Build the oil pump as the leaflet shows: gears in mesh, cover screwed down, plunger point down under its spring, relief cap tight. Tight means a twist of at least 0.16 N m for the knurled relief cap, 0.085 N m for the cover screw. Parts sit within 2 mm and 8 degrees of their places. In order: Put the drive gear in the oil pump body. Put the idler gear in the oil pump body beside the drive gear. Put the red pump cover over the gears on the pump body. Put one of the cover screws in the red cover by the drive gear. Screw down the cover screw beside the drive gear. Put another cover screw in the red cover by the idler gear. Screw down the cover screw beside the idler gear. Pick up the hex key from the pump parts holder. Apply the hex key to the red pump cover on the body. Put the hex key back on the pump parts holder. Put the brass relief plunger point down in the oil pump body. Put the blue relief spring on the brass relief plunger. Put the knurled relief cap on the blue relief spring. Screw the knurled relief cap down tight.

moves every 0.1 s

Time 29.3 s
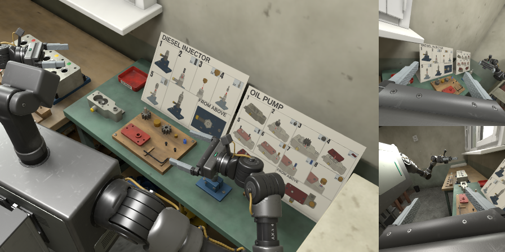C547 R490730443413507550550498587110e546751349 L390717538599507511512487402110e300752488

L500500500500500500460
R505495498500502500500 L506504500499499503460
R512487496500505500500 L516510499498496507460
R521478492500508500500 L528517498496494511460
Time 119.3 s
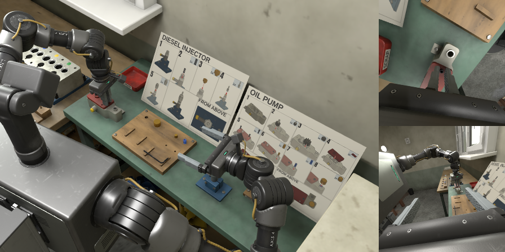C547 R498721440419507558558497581110e542757352 L415780541500600500463500407014e363683524

L500500500500440500500e496509502
L500500500500440500500
L500500500500440500500
L500500500500440500500e500502500
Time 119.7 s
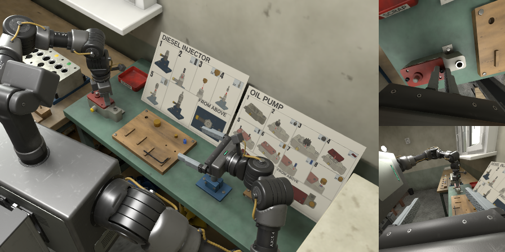C547 R498721440419507558558497581110e542757352 L415780541500600500542500409014e361687525

L500500500500440500500
L500500499500440500500e499501500
L500500500500440500500e499500500
L500500500500440500500
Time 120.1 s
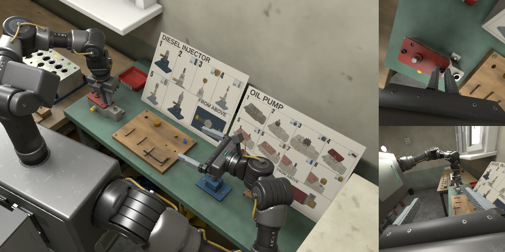C547 R498721440419507558558498581110e542757352 L415780541500600500595500468014e361688525

L500499500500440500500e500499500
L500500500500440500500e500499500
L500500500500440500500e500498500
L500500499500440500500e500500500
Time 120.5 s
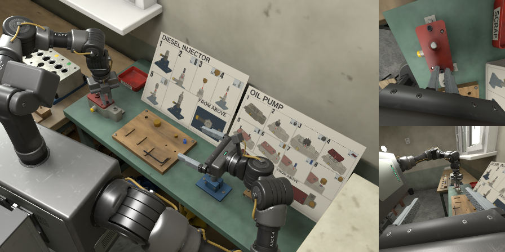C547 R498721440419507558558497581110e542757352 L415780541500600500589500546014e361688525

L500500500500440500500e500501500
L499500500500440500500e501499500
L500500500500440500500
L500500500500440500500e500499500
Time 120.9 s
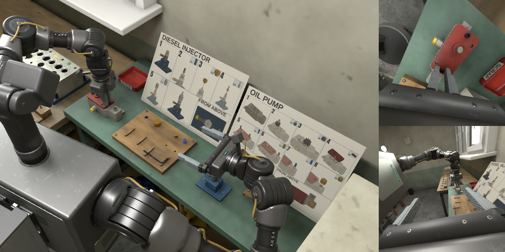C547 R498721440419507558558497581110e542756352 L415779541500600500528500596014e361688525

L500500499500440500500e501498499
L500499500500440500500e501495499
L500500499500452500500e499498500
L500499501500474500500
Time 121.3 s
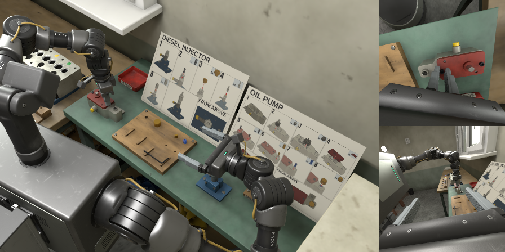C547 R498721440419507558558497581110e542757352 L415780541500600500453500588014e361687525

hold
hold
L500500500500501500486
hold
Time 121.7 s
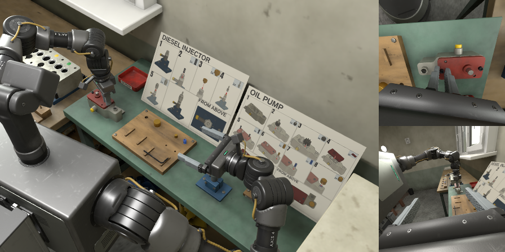C547 R498721440419507558558498581110e542757352 L415780541500600500447500585010e361687525

hold
hold
L500500500500511500500
L500500500500532500500e501493499
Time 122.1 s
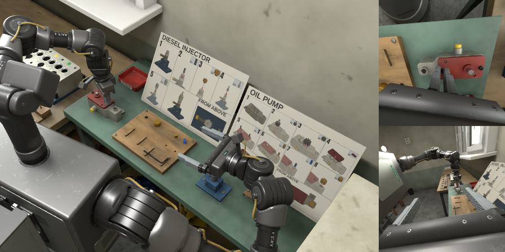C547 R498721440419507558558497581110e542757352 L415780541500600500450500587009e362687525

L500500500500549500500
L500500500500556500500e504486497
L500500499500557500500
L500500499500557500500
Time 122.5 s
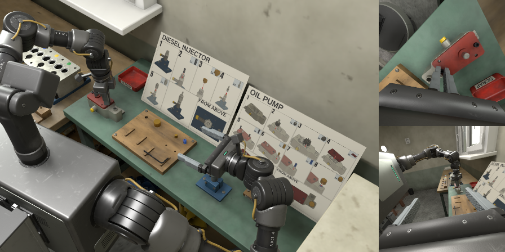C547 R498721440419507558558498581110e542757352 L415780541500600500518500598009e363683524

L500500499500557500500
L500500499500557500500e501498500
L500500499500557500500
L500500499500557500500e501500500
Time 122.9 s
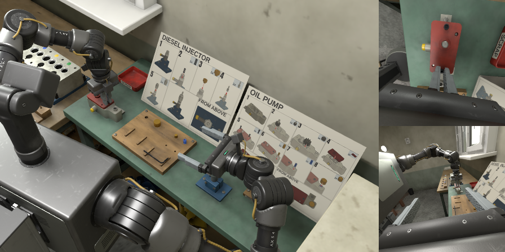C547 R498721440419507558558497581110e542757352 L415780541500600500581500558009e364681523

L500500499500557500500
L500499499500557500500e498504501
L500499499500557500500
L500499499500557500500e498503501
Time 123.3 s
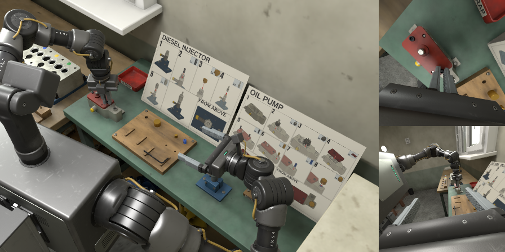C547 R498721440419507558558498581110e542757352 L415780541500600500599500485009e364681523

L500499499500557500500
L500499499500557500500e500499500
L499499499500556500500e500500500
L499499499500556500500e500501500
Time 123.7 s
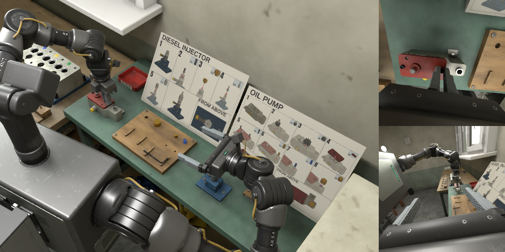C547 R498721440419507558558498581110e542757352 L415780541500600500560500420009e364681523

L499499499500556500500e501501500
L499499499500557500500
L499499499500557500500e500503501
L499499499500557501500
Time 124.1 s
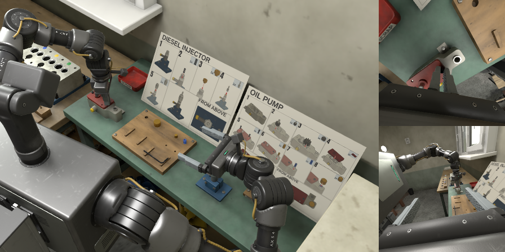C547 R498721440419507558558497581110e542757352 L415780541500600500487500401009e364680523

L499499499500557500500e501501500
L499499500500557500500e502498499
L499499500500557500500
L499499500500556500500
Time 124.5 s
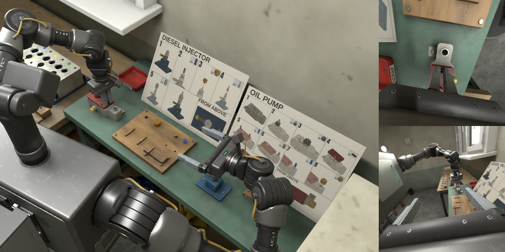C547 R498721440419507558558498581110e542757352 L415780541500600500422500437009e364680523

L499499500500545500500
L499499500500525500500
hold
hold
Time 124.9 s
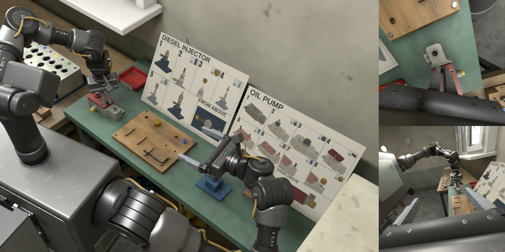C547 R498721440419507558558498581110e542757352 L415780541500600500403500474009e365678522

hold
L500499500500499501510
L500499500500499501505
hold
hold
